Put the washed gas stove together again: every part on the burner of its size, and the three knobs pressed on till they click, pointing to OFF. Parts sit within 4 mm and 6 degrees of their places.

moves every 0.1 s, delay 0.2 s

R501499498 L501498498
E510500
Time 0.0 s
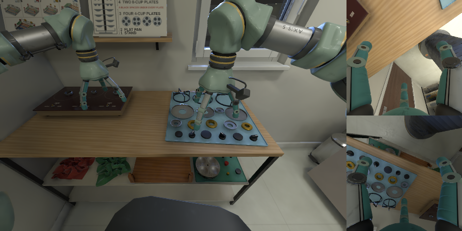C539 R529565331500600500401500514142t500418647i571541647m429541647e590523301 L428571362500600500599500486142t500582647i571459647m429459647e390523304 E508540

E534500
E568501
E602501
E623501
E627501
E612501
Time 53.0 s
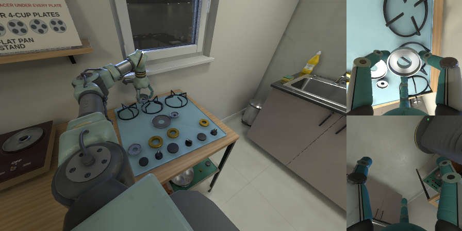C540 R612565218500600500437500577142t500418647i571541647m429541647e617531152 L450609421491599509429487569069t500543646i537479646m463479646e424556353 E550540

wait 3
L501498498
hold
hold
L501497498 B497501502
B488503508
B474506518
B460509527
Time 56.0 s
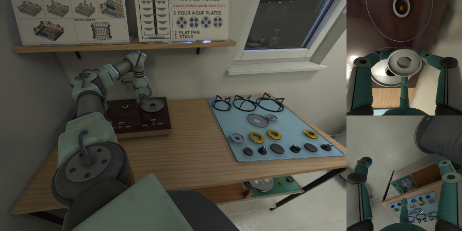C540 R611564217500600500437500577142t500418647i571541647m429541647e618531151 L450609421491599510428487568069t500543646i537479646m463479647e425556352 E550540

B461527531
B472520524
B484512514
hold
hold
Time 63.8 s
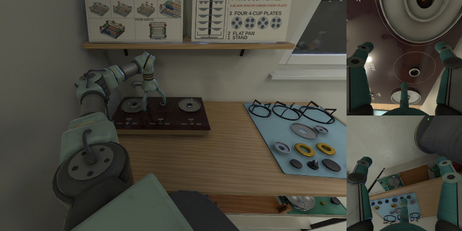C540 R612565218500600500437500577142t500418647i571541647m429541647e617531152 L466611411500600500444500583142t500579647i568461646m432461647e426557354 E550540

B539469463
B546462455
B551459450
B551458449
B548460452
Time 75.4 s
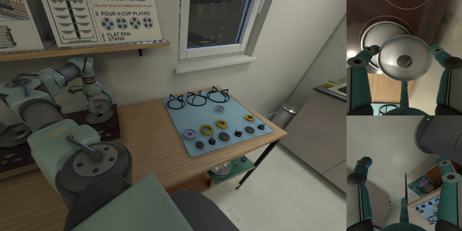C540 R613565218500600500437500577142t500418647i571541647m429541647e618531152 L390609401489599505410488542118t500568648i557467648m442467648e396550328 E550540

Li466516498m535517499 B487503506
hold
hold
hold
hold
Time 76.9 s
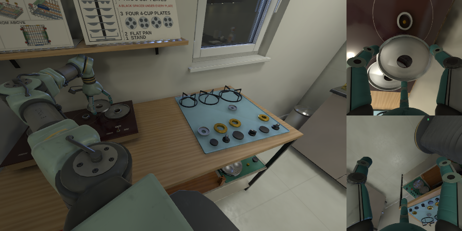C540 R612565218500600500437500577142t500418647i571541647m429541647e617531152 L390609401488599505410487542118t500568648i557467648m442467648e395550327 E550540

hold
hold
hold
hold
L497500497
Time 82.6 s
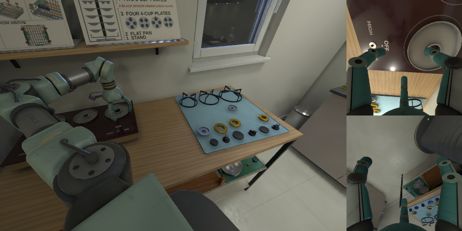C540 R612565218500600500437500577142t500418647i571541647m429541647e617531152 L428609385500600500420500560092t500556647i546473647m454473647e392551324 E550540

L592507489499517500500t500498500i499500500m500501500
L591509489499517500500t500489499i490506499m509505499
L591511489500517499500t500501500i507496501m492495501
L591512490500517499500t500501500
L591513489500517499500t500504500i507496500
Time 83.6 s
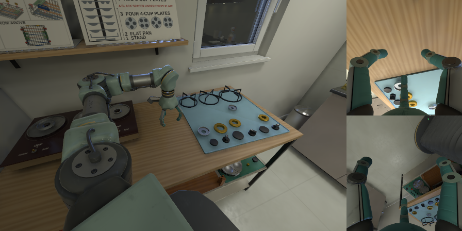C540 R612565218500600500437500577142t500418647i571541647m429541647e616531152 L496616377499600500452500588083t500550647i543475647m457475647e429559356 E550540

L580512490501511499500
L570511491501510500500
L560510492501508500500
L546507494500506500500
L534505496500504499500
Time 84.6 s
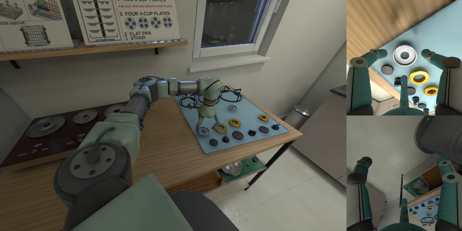C540 R611565217500600500437500577142t500418647i571541647m429541647e616531152 L541624373500600500473500596083t500550647i543475646m457475647e471565364 E550540

hold
L499502499
L499507500
L499515500
L500521500
L500524500
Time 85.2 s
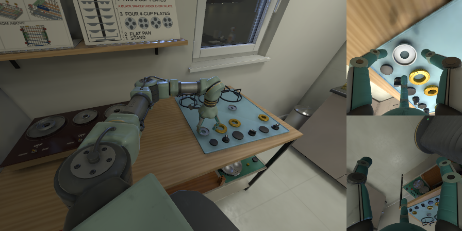C540 R611565217500600500437500577142t500418647i571541647m429541647e616531152 L542626373500600500473500596083t500550647i543475646m457475647e472565364 E550540

L500522500t500496500i496502500m504502500
L499517500t500495500i496503500
L499511500t500495500m504502500
Lt500495500i494503500m506503499
Lt500499500i499500500m501501500
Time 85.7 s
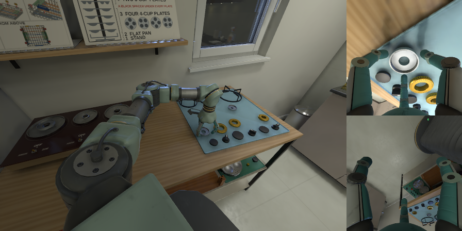C540 R611565217500600500437500577142t500418647i571541647m429541647e616531152 L542634373500600499473500596077t500546647i540477647m460477647e472570363 E550540

hold
L499499499t500496500i497502500m503502500
Lt500495500i496503500m504503500
Lm505503500
Lt500495500i496503500m505503500
Lt500497499i496502499m504502499
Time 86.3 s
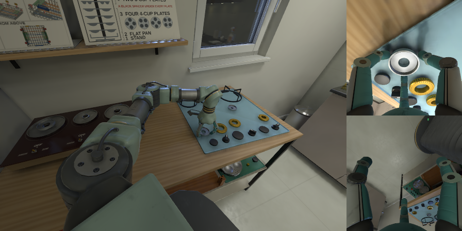C540 R611565217500600500437500577142t500418647i571541647m429541647e616531152 L542635373500600500473500596067t500541647i536479647m464479647e472571363 E550540

Lt500490498i487507497m513507497
Lt500483495i479512493m521512493
Lt500481495i477514492m523513492
hold
Li478513492
Lm522514492
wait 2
L499495499
L497490500
L487484502
L474479506
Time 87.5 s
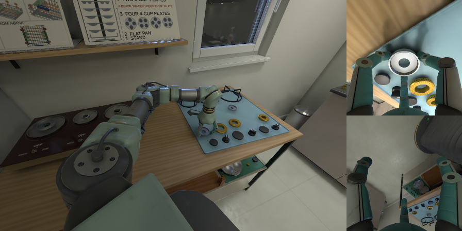C540 R611565217500600500437500577142t500418647i571541647m429541647e616531152 L542635373500600500473500596061t500539646i533480646m467481647e472571363 E550540

L454476512500498501500
L437476516501496501500
L424477520501494501500
L416479521501492501500
L413479522501490502500
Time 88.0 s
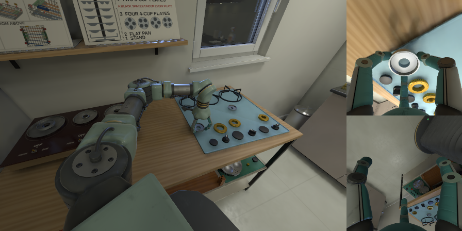C540 R611565217500600500437500577142t500418647i571541647m429541647e616531152 L532628376500600500472500596061t500539646i533480646m467481647e462566363 E550540

L413479522502488502500
L413479522502486503500
L413479522503485503500
L412479522503484503500
L412479522503483503500
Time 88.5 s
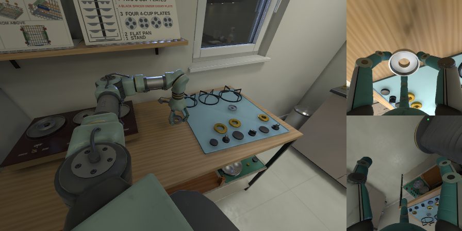C540 R612565217500600500437500577142t500418647i571541647m429541647e616531152 L501621385498600502460497591061t500539646i533480646m467481647e436560358 E550540

L412479522503483502500
L413480522503483502500
L413482522504484502500
L414484521504484502500
L417489521503485502500e471497477
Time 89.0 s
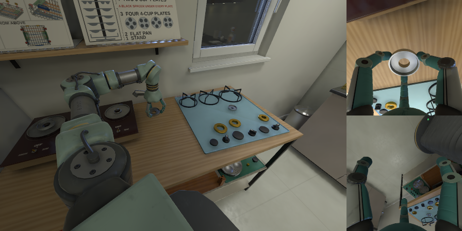C540 R612565218500600500437500577142t500418647i571541647m429541647e617531152 L468614394494600505441493581061t500539646i533480646m467481647e416556348 E550540

L422493519503486502500e478499481
L431497517503488502500e484501485
L442498514503490502500
L455497510502493502500
L467496507502495501500
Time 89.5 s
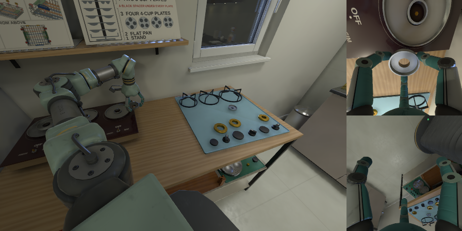C540 R612565218500600500437500577142t500418647i571541647m429541647e617531152 L438610402491599507427489567061t500539646i533480646m467481647e405554339 E550540

L479495504
hold
L495496500
hold
hold
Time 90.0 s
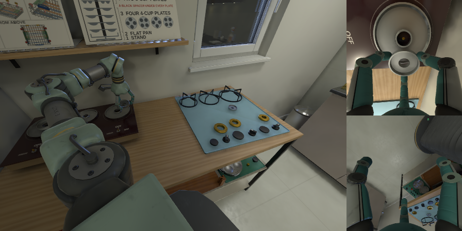C540 R612565218500600500437500577142t500418647i571541647m429541647e617531152 L425609406489599508423486562061t500539646i533480646m467481647e402554336 E550540

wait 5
L494501497
L488503494
L477508491
L470510488
L471511489
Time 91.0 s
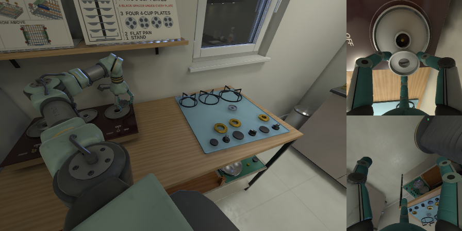C540 R612565218500600500437500577142t500418647i571541647m429541647e617531152 L423610405489599509423486562061t500539646i533480646m467481647e401554335 E550540

L477509491
L487507495
L493506497
L498505498
L499505498
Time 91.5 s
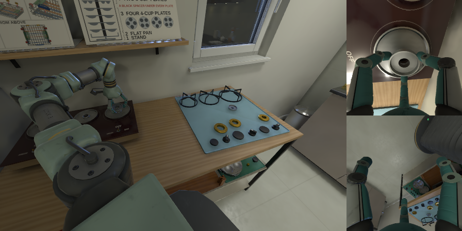C540 R612565218500600500437500577142t500418647i571541647m429541647e617531152 L414614402489599509423486562061t500539646i533480646m467481647e397553331 E550540

L501503497
L502502496
L504501496
L504501496500500499500
L502501498498500496500
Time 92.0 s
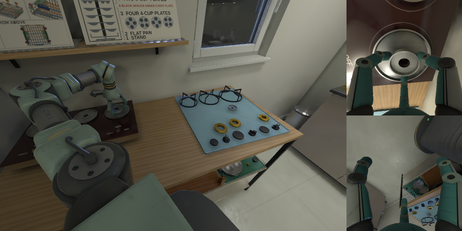C540 R612565218500600500437500577142t500418647i571541647m429541647e617531152 L414616402489599509423486562061t500539646i533480646m467481647e397554330 E550540

L499502499495500493500
L497503501493500491500i480513493m522513491
L497503501492500490500
L497501501
hold
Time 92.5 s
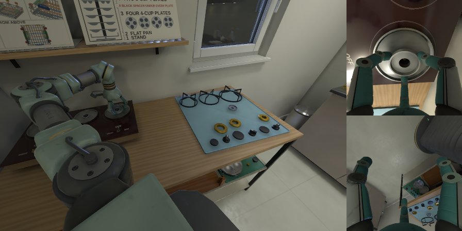C540 R612565218500600500437500577142t500418647i571541647m429541647e617531152 L414617402494600505422492562061t500539647i533481646m466481647e398554331 E550540

hold
hold
hold
L500499499t500486496i484509495m516511494
Lt500495499i494503499m506504499
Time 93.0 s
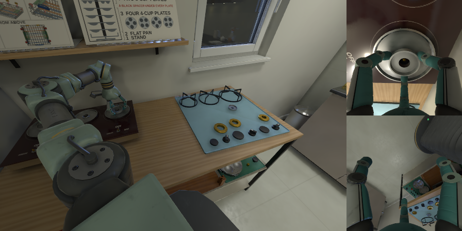C540 R612565218500600500437500577142t500418647i571541647m429541647e617531152 L413618402500600500422500562061t500539647i534481646m467481646e399554333 E550540

Lt500501500i501500500m499500500
Lt500502500i502499500m499499500
Lt500503500i503499500m498498500
hold
Lt500502500m498499500
Lt500501500i501499500
L500497498t500504500i504497500m496498500
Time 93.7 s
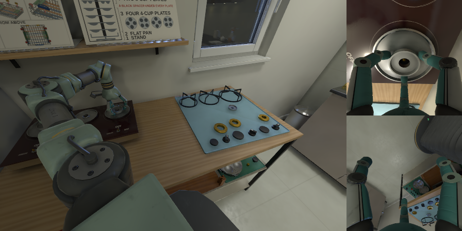C540 R612565218500600500437500577142t500418647i571541647m429541647e617531152 L413618402500600500422500562068t500543647i537480646m464479647e399554333 E550540

L500493498t500504500m496497500
L500488498e500502502
L504481498
L512475497
L526477495500501500500
L539482493t500504500i504498500m496498500
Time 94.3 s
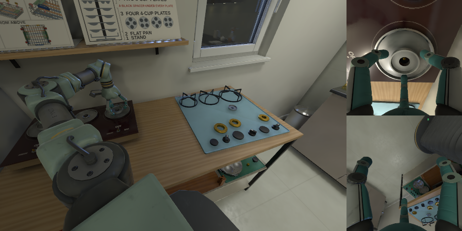C540 R612565218500600500437500577142t500418647i571541647m429541647e617531152 L414616402500600500422500562077t500547647i540477646m460477647e399554333 E550540

L551489491500503500500t500508500i507496500m493496500
L559494491500504500500
L565498490500506500500
L570500489500507500500
L577502487500508500500i501499500
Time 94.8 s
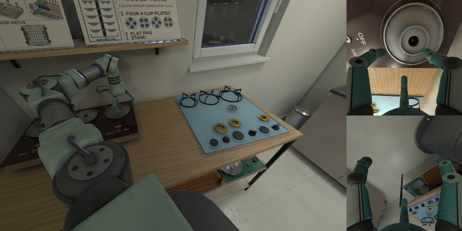C540 R612565218500600500437500577142t500418647i571541647m429541647e617531152 L427610400500600500423500564090t500553647i546474646m455474647e401554335 E550540

L584504486500509499500
L590507486500510499500
L593508485500511500500
L594509485500512500500
L594510485500512500500
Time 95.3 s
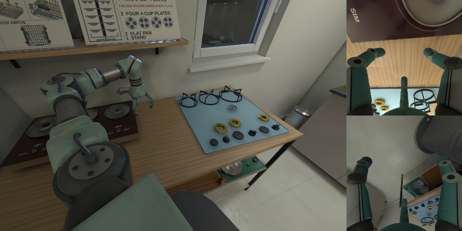C540 R612565218500600500437500577142t500418647i571541647m429541647e617531152 L456612396500600500430500571093t500555647i547473646m453473647e410555343 E550540

L594510485500513500500e563507535
L594511485499513499500e568506532
L595510485500513500500
L595510485500512500500
L595510485500512500500
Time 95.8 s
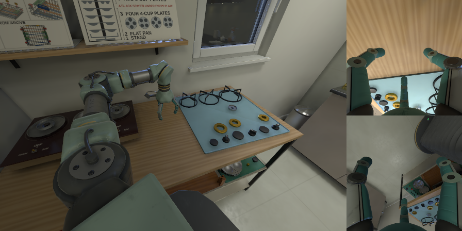C540 R612565218500600500437500577142t500418647i571541647m429541647e616531152 L491616391500600500442500582093t500555647i547473646m453473647e430558356 E550540

L594510485500512499500
L594510485500511499500
L593510485500511499500
L590510485500510500500
L585509486500509500500
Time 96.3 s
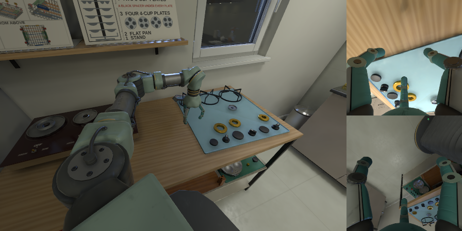C540 R612565218500600500437500577142t500418647i571541647m429541647e616531152 L527620386500600499456500590093t500555647i547473646m453473647e460561364 E550540

L576508488501507500500
L565506489501506499500
L550504492
L536503494501503499500
L522501496
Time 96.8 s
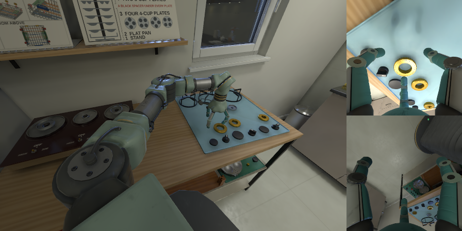C540 R611565217500600500437500577142t500418647i571541647m429541647e616531152 L558624382499600499466501594093t500555647i547473646m453473647e491563361 E550540

L513501497
L505500498500501500500
hold
hold
hold
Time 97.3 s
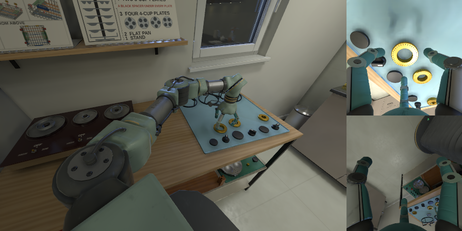C540 R611565217500600500437500577142t500418647i571541647m429541647e616531152 L568625380500600500469500595093t500555647i547473646m453473647e501563357 E550540

L499498500
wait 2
L499503500
L498507500500500499500
L498515500
L498521500
L498523500
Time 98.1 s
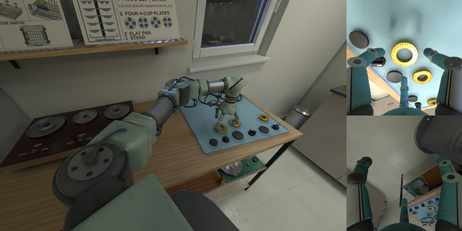C540 R611565217500600500437500577142t500418647i571541647m429541647e616531152 L569626380499600499469500595093t500555647i547473646m453473647e502563357 E550540

L498522500t500496500i496502500m504502500
L498516500t500495500m504503500
L498511500t500495500i496502500
Lt500496500i494504500m506504500
Lt500499500i499501500m501500500
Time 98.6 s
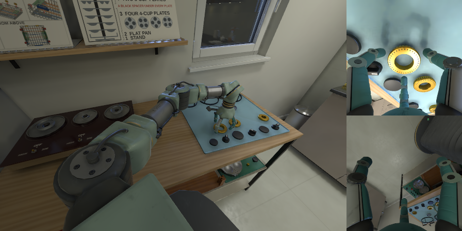C540 R611565217500600500437500577142t500418647i571541647m429541647e616531152 L568634381500600499469501595088t500552647i545474646m455474646e502568356 E550540

L499499499
Lt500496500i497502500m503502500
Lt500495500i496502500m504503500
Lt500495500
Lt500495500i499500500m501500500
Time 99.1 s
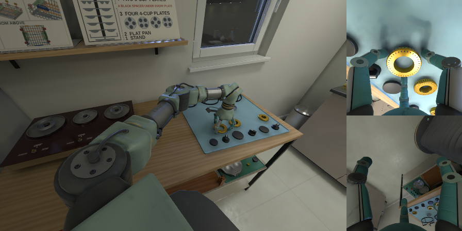C540 R611565217500600500437500577142t500418647i571541647m429541647e616531152 L568636381500600499469501595079t500548647i541476646m459476647e502569356 E550540

Lt500497500i496502500m505502500
Lt500490499i487507498m513507498
Lt500485497i479513495m521513495
Lt500483496i477513494m522513494
hold
hold
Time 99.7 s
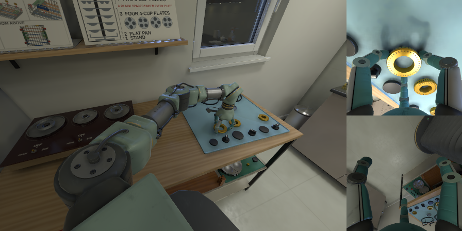C540 R611565217500600500437500577142t500418647i571541647m429541647e616531152 L568636381500600499469501595072t500543647i539478647m462478647e502569356 E550540

hold
hold
L498499500
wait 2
L498494500
L495488500
L486476504501497500500
L474464508502493501500
L455454515506481502500
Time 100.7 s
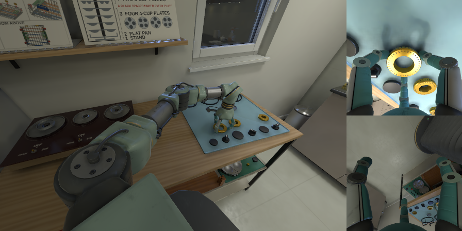C540 R611565217500600500437500577142t500418647i571541647m429541647e616531152 L568635381500600499469501595071t500543647i538478647m462478647e501569356 E550540

L439449520509469503500
L432450522510462502500
L435456521510462502500
L450467516507472501500
L467478510
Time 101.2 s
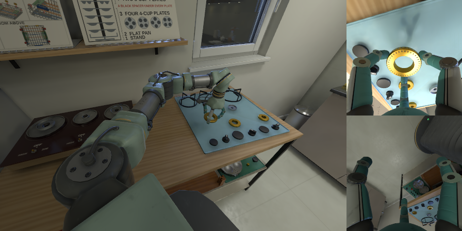C540 R611565217500600500437500577142t500418647i571541647m429541647e616531152 L550618387497600508443492581071t500543647i538478647m462478647e486560362 E550540

L483487505
hold
hold
hold
hold
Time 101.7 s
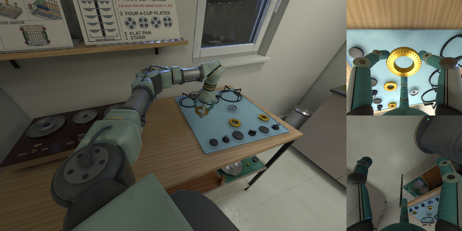C540 R612565217500600500437500577142t500418647i571541647m429541647e616531152 L539612391494599512428488568071t500543647i538478647m462478647e475555364 E550540

B496502505
B484506519
B469512538
B457516552
B453517556
B459515548
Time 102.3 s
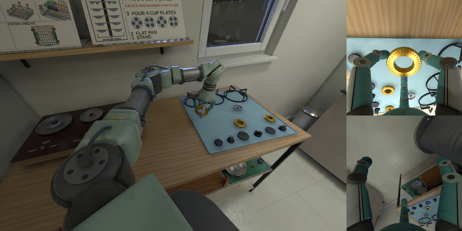C540 R610566217499600500437499577142t500418647i571541647m429541647e612531151 L538612391493599512428487569071t500543647i538478647m462478647e471555363 E550540

Li477511493m521513493 B474511531
B487507516
B488509519
B477517535
B465526551
